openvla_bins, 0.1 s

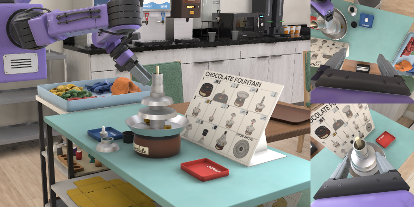R -32 -88 1541, 70 70 10, -8 23 -97, 77. L -93 -324 1719, 0 97 23, -53 -19 83, 94. Base. Camera 537, 0 -97 -23

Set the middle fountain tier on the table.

131 130 129 128 128 128 208 128 128 128 128 128 128 255 128 128 128
